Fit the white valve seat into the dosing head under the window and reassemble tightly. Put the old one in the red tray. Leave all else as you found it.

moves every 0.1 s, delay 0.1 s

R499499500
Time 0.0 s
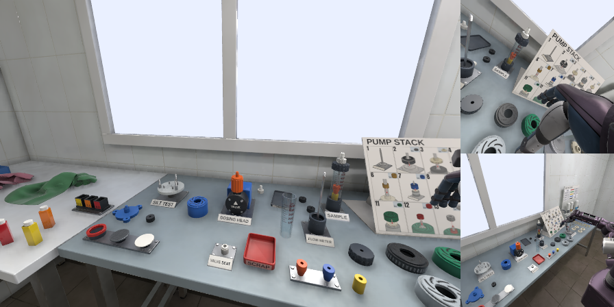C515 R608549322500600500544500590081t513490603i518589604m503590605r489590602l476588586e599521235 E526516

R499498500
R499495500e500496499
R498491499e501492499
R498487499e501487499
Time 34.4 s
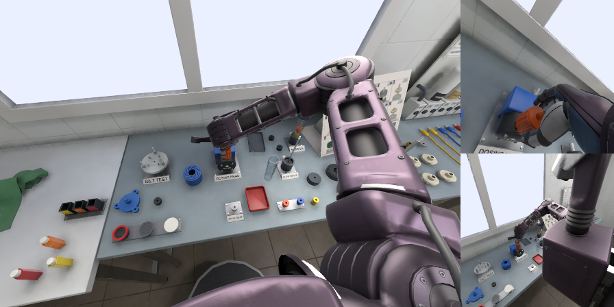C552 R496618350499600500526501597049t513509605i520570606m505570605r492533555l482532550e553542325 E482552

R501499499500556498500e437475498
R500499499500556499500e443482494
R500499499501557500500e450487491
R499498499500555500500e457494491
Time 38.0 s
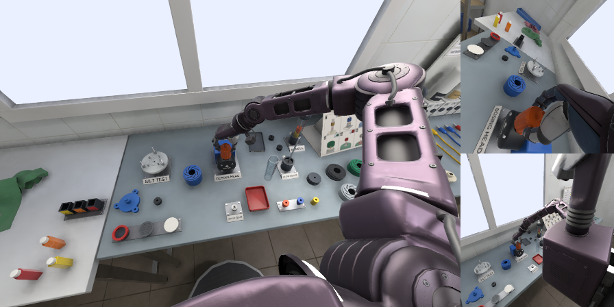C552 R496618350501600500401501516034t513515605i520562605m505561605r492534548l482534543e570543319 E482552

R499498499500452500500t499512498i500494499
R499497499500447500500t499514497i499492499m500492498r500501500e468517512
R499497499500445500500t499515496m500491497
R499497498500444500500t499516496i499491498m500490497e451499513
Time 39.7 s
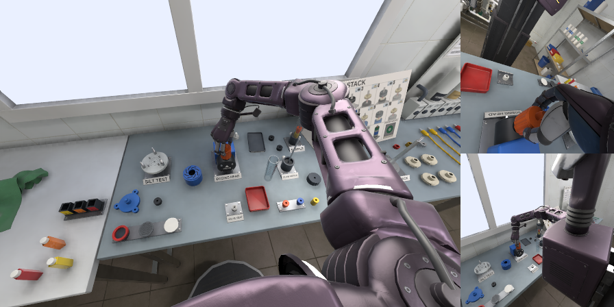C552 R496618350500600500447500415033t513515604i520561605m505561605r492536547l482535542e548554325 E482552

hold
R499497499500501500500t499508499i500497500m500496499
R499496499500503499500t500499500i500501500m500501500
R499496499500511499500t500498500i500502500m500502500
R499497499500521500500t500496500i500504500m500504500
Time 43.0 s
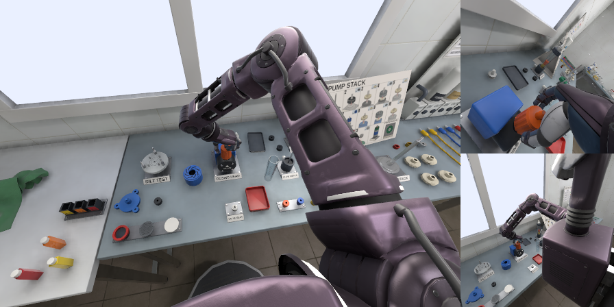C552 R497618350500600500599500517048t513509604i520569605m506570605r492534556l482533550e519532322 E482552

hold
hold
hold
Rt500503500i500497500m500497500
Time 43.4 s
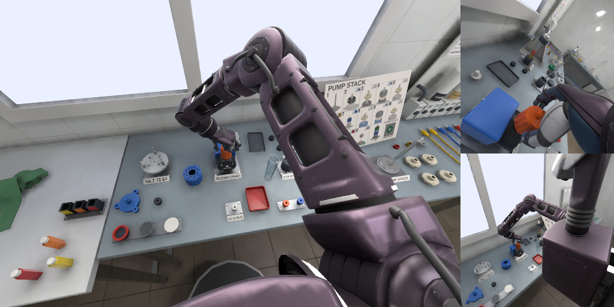C552 R496618350500600500600500507048t513509604i520569605m506570605r492534556l482533550e517532322 E482552

R499500499501500500500t500505500i500495500m500495500
Rt500505500i500495500m500495500
Rt500505500i500495500m500495500
R500499498500499500500t500504500i500495500m500494500
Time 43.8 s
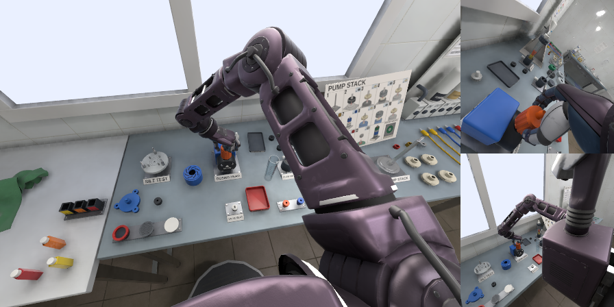C552 R496618351500600501600500507038t513514604i520564605m506564606r492534556l482533550e517532322 E482552

R500499498500497500500t500504500i500495500m500495500
R499499499500489500500i499499500m500498499
R499499499500479500500t500511498i499496499m500496498r500500498l500500499
R499499499500464500500t501517496i499493498m500493497l500500498
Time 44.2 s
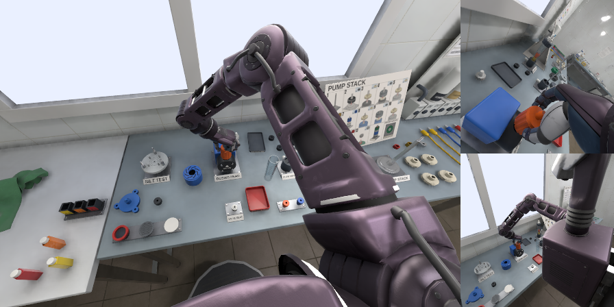C552 R496618351500600500598500517036t513514605i520563605m505562606r492534556l482533550e517531322 E482552

R500499499500452499500t501518496i499492498m500492497r500500497e524491503
R500499499500447499500t500518496i499491499m500490498l501500498
R500499499500446500500r500500498l501501498e541497505
R499499499500445500500r500500498e554507506
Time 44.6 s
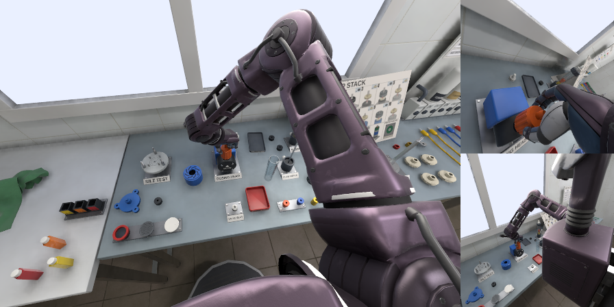C552 R497618351501600500559500581033t514516604i520562605m505562605r492534552l483533547e529527323 E482552

R499499499500445501500i499491498r500500498l500500498e566520505
R499499499500445501500e570528500
R499499498500445500500r500500498l500500498e570532494
R499499498500446500500e563532488
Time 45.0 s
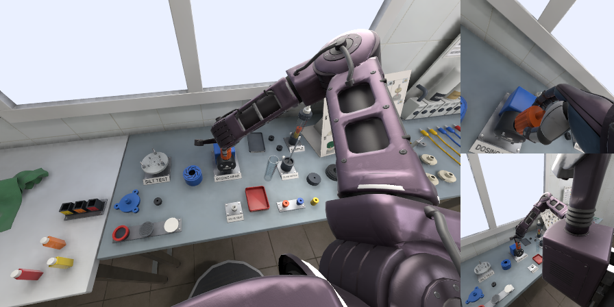C552 R496618350500600500495500600033t513516604i520562605m505562606r492534550l482533545e549533324 E482552

R499499499500445500500r500500498e552525485
R500499499500448500500e535512487
R500499498499452501500
R499499498499459501500r499501499l500501499
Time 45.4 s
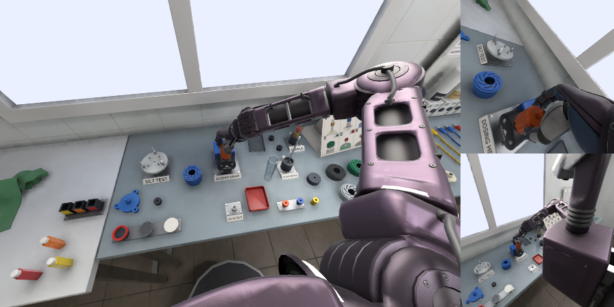C552 R496618350501600500423501564033t513516604i520562605m505562606r492534548l482534544e569541318 E482552

R499498499500469501500e487477502
R499498500501476500500e496496501
R499498500501478500500
R499498499500477500500e514533498
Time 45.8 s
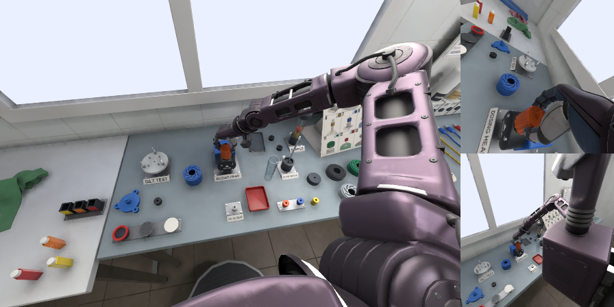C552 R496618350500600500406500534033t513516604i520562605m505562606r491535548l482535543e567536319 E482552

R499498499500471499500t499518496r500501499l500501500
R499498499500462500500
R499497499500454500500
R499497499500449500500
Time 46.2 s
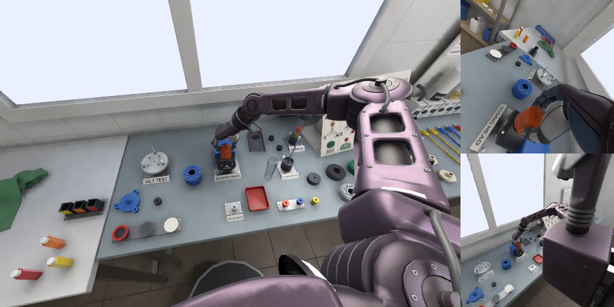C552 R496618350501600500401501489033t513516605i520562605m505561606r491535547l482535543e569549319 E482552

R499497499500446500500e461511513
R499497498500444500500e453502513
R499496498501452500500e454493512
R499496499501472500500e472493506
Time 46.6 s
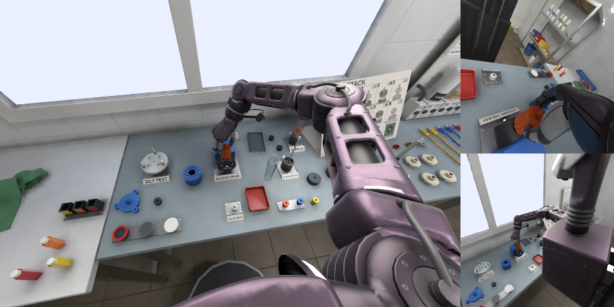C552 R496617350500600500434499425033t513516605i520562605m506561606r491536547l482535543e555555324 E482552

R499496499501490499500e487495503
hold
hold
R499499498500500500500
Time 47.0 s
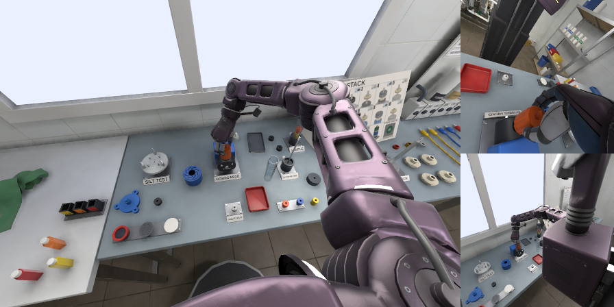C552 R496618350500600500446500416033t513516605i520562605m506562606r491536547l482535543e548554325 E482552

hold
hold
hold
R499499498t498518495r500501500
hold
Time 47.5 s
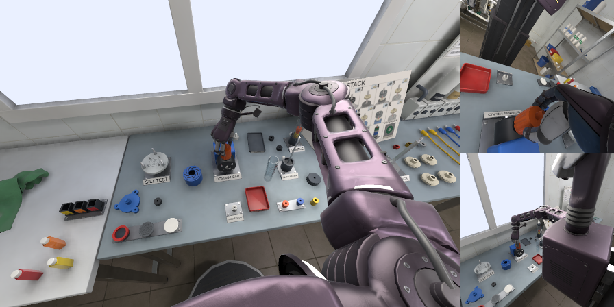C552 R496618350499600500446499416033t513516605i520562605m506561606r491536547l482535543e548554325 E482552

hold
hold
hold
R499497499500501500500t499510498i500496499m500495498
R499496499500503499500t500501500i500499500m500499500
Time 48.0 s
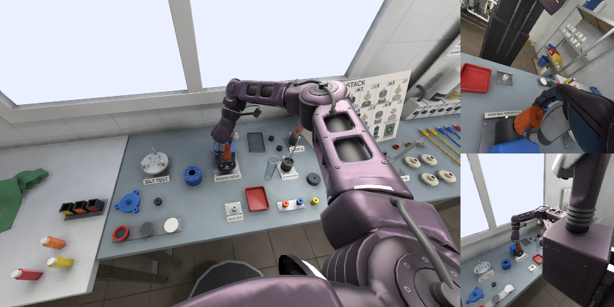C552 R496618350499600500446499416033t513515604i520561605m506561606r492536547l482536543e548554325 E482552

R499496499501511499500t500498500i500502500m500502500
R499497499501521499500t500496500i500504500m500504500
R500499499501536500500t500493500i499508500m500509500r500500501l500500501e533493493
R500500499500547500500m500507499r500498503l500498502
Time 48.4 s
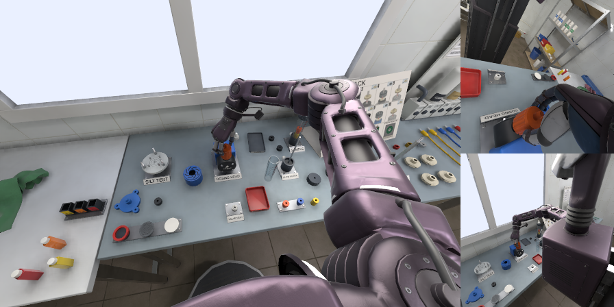C552 R496617350501600500430501429040t512512604i521565605m506565606r492536547l482536543e553553325 E482552

R500500499500554501500t500498500i500504500r500498505l501498505e541485488
R500500498500555501500r500499504l500499503
R499499498500544501500r500500503
R498499498500532501500l500500501e505476496
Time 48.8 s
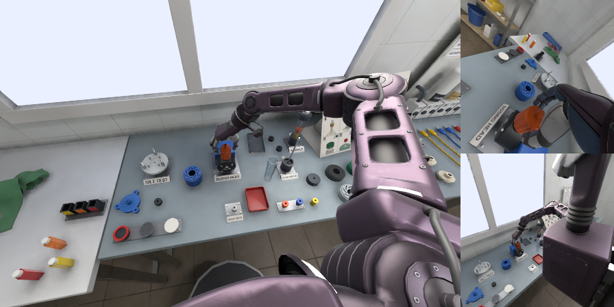C552 R496618350501600500400501494050t512508604i520570605m506570605r492534552l482534547e567548320 E482552

R498500500500526500500m500499500r500500502
R499500500500524500500l500500501
R500499499500522500500l500500501e480465501
R500499498500519500500r500500501l500500501e487477500
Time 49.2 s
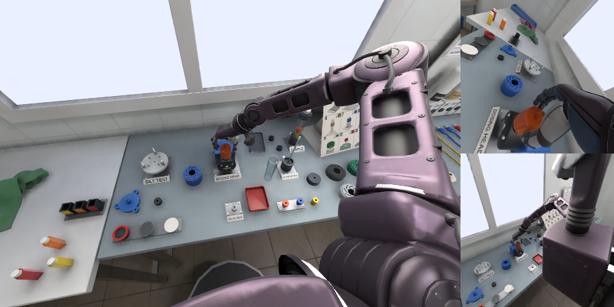C552 R496618351500600500405500530049t512508604i520570605m506570605r492534554l482534548e566536319 E482552

R499499497500516500500
R499500498500515500500r500499501
R500500500500515500500l501500501
R500499500500515500500
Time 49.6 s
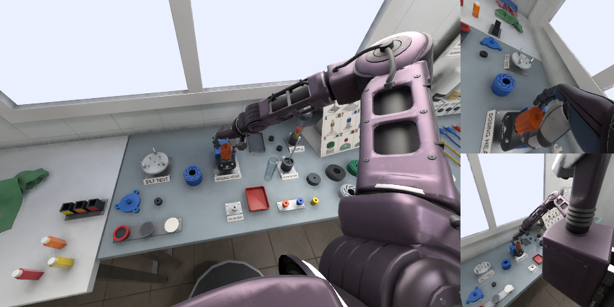C552 R496618350500600500414500551049t512508604i520570605m506570605r492534555l482534549e565532319 E482552

R499499500501515500500
R498499499501515500500l500499501e508519499
R499500499500525500500e508525499
R500500499500540500500
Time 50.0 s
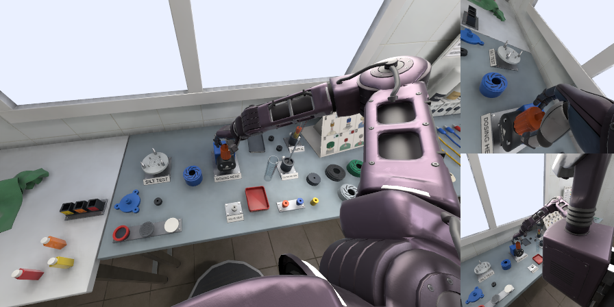C552 R496618350500600500427500568049t512508604i520570605m506570605r492533556l482533550e569540319 E482552

R500500500500552500500
R498499500501555500500e466504514
R497500498500556500500e451488516
R498500499500557500500e440476514
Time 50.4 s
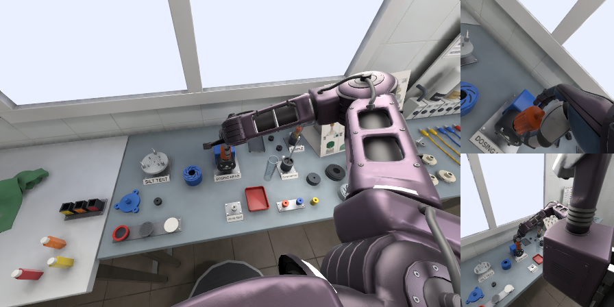C552 R496618350499600500499500600049t512508604i520570605m506570605r492533556l482533550e558547323 E482552

R500501499500557499500e435468508
R501499499500556499500e433467502
R501498499500556499500e439474497
R501498499500556499500e444483494
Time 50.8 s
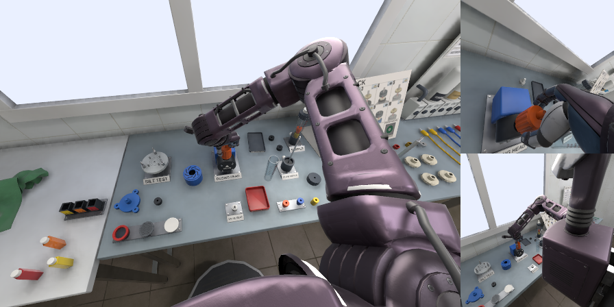C552 R496618350499600500563501577049t512508604i520570605m506570605r492533556l482533550e539537325 E482552

R500499499500543499500e460489493
R498498500501521499500
R499499499
R500499499500500500500
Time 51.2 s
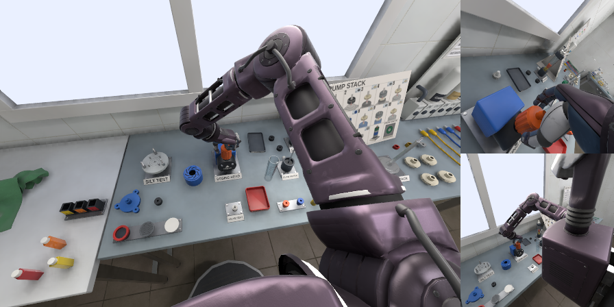C552 R496618351500600501592499539049t512508604i520570605m506570605r492533556l482533550e523532323 E482552

R500499498
Rt500506500i500495500m500495500
hold
R500500498499500500500i500495500m500495500
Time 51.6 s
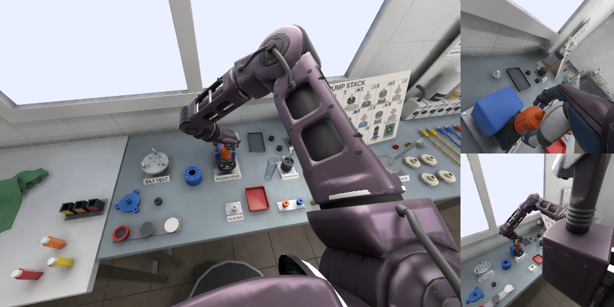C552 R496618350500600500592500539044t512511604i520568605m506567605r492533556l482533550e523532323 E482552

R500500498499499500500t500504500i500495500m500495500
Rt500504500i500495500m500495500
R499499499500499500500t500499500i500495500m499500500
R499499499500497500500t500504500i499498500m500498500l500500499
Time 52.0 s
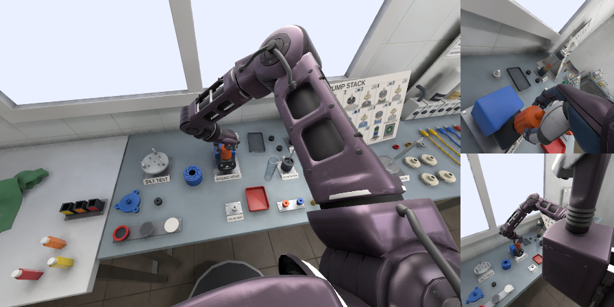C552 R496618350500600499592500540036t513514605i521562606m505563605r492533556l482533550e524532323 E482552

R499499499500488500500t501511498i499496499m500495498r500500498l500500498
R499499499501477500500t501518496i499493498m500492497l501500498
R499499499501463501500t500515497m500493498r500500497l501500498
R500499499500451501500t500511498i500494499m500495499l501501498
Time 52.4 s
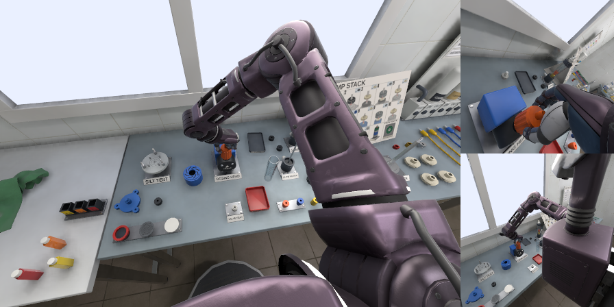C552 R496618351500600500576500565034t513516604i520562605m505562605r492533553l482533548e527529323 E482552

R500499499500445500500r500500498l501500498e543498502
R499500498500445500500t500513497i499494499m500494498r500500498l500500498e560518504
R498500499500444501500t500515497i499493499m500493498r500500498l500500498e573528500
R499499499500444501500t500516497i499491499m500491498r500500498l500500498e572532493
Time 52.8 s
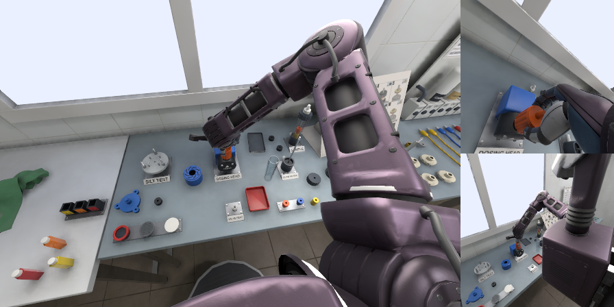C552 R496618350500600499517501599034t513516604i520562605m505563605r492533551l482533546e542530324 E482552

R499499498501445501500r500500498e565533487
R499499499501445501500r500501498l500501498e552526485
R499499499500447500500i499491498
R499499498500450500500
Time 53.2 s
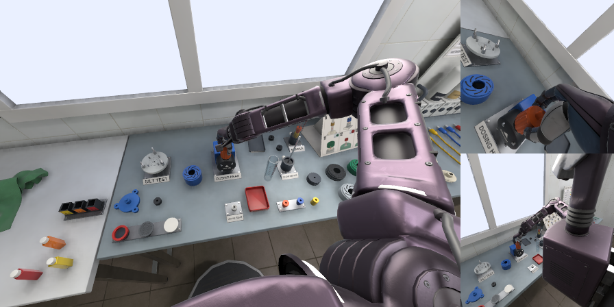C552 R496618350500600499443501582034t512516604i520562606m505563605r492534549l482534544e566542320 E482552

R499499498500460501500
R499499499500472501500r500501499l500501499e485475502
R499498500501479500500e491490502
R499498500501481500500
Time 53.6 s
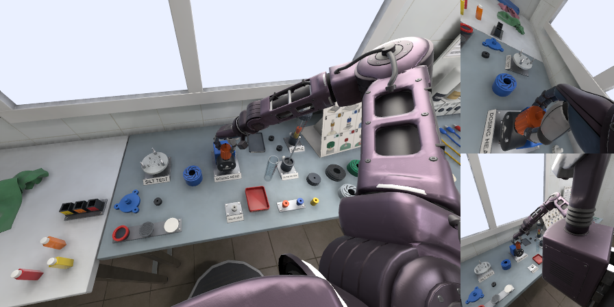C552 R496618350500600499410500543034t512516604i520562605m505562605r492535548l482535543e566534319 E482552

R499499499500481500500t501515497i499493499m500493498r499501499
R499499499500479500500t500517496e517537497
R499498499500469500500t500515497i500494499m500494498
R500498498500458500500t499512498i500495499m500495499r500501500
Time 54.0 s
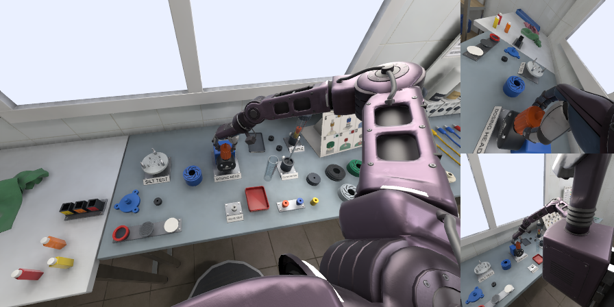C552 R496618350500600499401501517034t513516605i520562605m505562605r491536547l482535542e569542319 E482552

R499498498500449501500t499513497m500494498
R499498498500446501500t499514497i499492499m500492498
R499498498501444501500t500516496i499492498
R499498498501445501500i499491498m499491497e449499515
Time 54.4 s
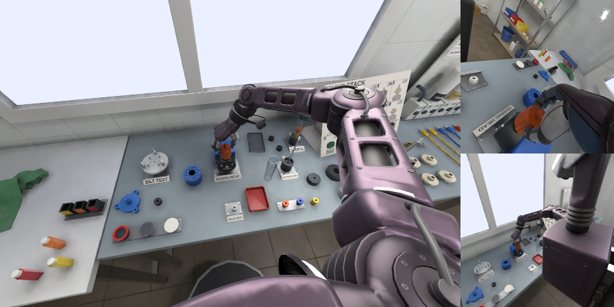C552 R496618350500600499414499449034t512516604i520562606m506563605r491536547l482535542e563555321 E482552

R499498498500459500500i499492498e457487510
R499498499501480499500t501517496
R500499498501494499500
R501499498
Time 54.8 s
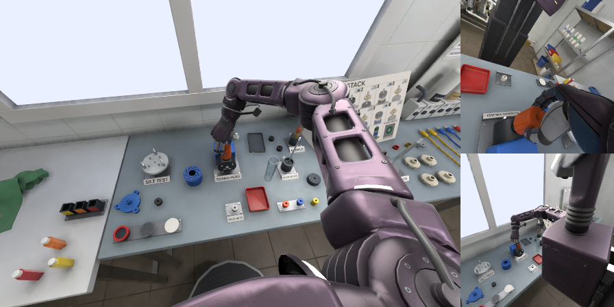C552 R496617350499600499446499416034t512515604i520561605m505562605r491536547l482535542e548554325 E482552

hold
R499496499
R499483499e501485501
R499470498500502500500e502473499
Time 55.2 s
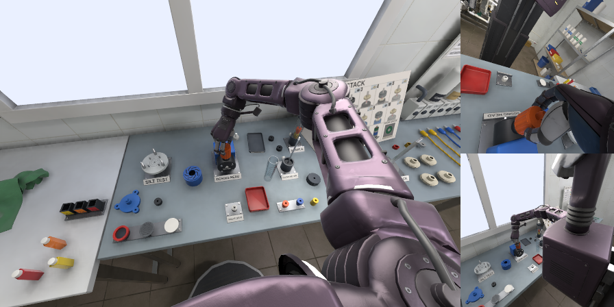C552 R496616350499600499447499415033t511516604i520561605m505562605r491536547l482535542e548553325 E482552

R496468492500507500500e509470498
R492475483500514499500e519478495
R485488469500522499500
R479498458500529500500t503517497e532492491
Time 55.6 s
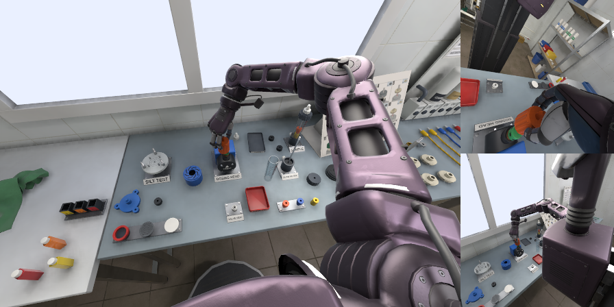C552 R494605346500600500436500423033t511516604i520561605m505562605r491536547l482535542e552542325 E482552

R476506452500532500500
R476512454500532500500
R479522461500531501500
R483528470500528501500e494494501
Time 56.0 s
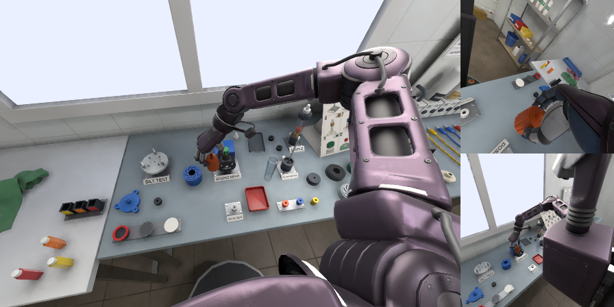C552 R485608329501600500409501458033t513516604i520562605m505562605r491536547l482535542e561538322 E482552

R490525482500521501500e493498502
R495518491500513501500e492497502
R498515496500510500500t500517496m501493498
R499515498501510500500e481488502
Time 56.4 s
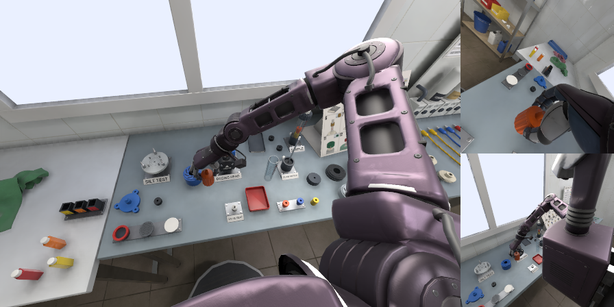C552 R481618322500600500401500483033t513516604i520562605m505562605r491536547l482535542e558535322 E482552

R498515498501510500500e478487502
R497514493498508500500e492505503
R497514493498508500500
R499526497500514500500
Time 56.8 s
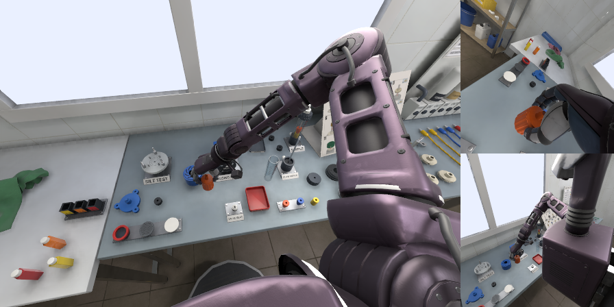C552 R481624321500600499400500495034t512516604i520562605m506562605r491536547l482535542e551533324 E482552

R501541501501523500500
R501543502501522500500
R500534501
R499520499501503500500
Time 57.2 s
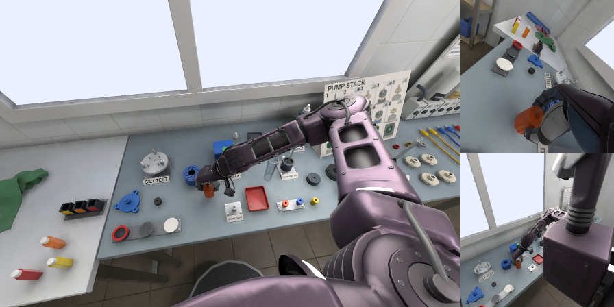C552 R481639321500600499402500521034t511516604i520562605m506562605r491536547l482535542e561560321 E482552

Rt503517497m499492498
hold
hold
hold
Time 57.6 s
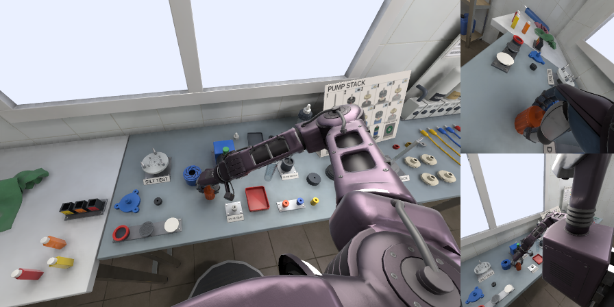C552 R481642321500600500402500522034t513516605i520562605m505562605r491536547l482535542e562565321 E482552

Rt501511498i499495499m500495499
Rt500503500i500499500m500499500
Rt500498500i500501500m500501500
Rt500496500i500503500m500503500
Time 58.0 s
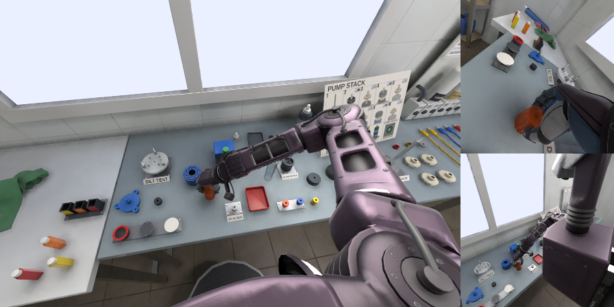C552 R481642321500600500402500522035t513515605i520563605m505563605r491536547l482535542e562565321 E482552

Rt500493500i500506500m500507500r500500501l500500501
Rt500492500i500508500m500508500r500498503l500499503
Rt500495500i500505500m500505500r500497504l501497503
Rt500498500r500500504l500499503
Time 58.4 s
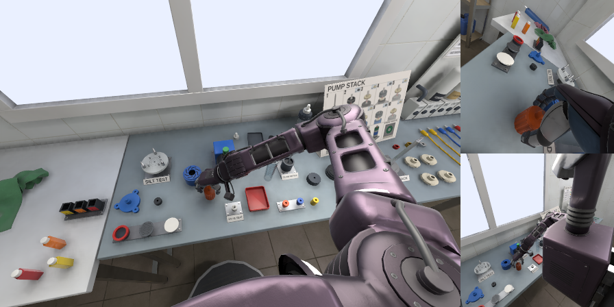C552 R481642321500600500402500522051t513507605i520570605m505571605r492534550l482534545e562565321 E482552

Rr500500503
Rt500501500l500500502
R499495499r500500502
R499483499
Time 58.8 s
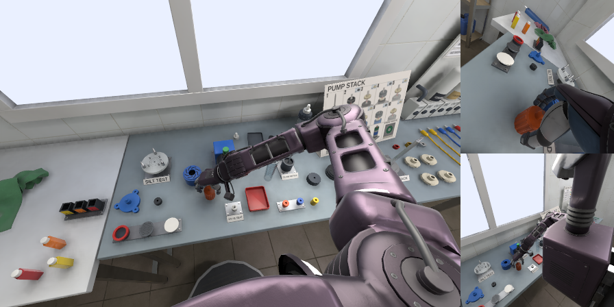C552 R481642321500600500402500522051t512507605i520571605m505571605r492534553l482533547e562565321 E482552

R499469500r500500502l500500501
R500458500l500500501
R501452502l501500501e506462501
R503453506r500499501l501500501
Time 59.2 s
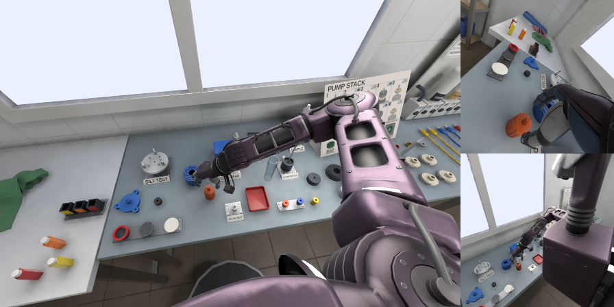C552 R481626321500600500402500522051t513507605i520571605m505571605r492534555l482533549e564554321 E482552

R505459512l501500501
R509469518l500500501
R512477525
R516485533e512486493
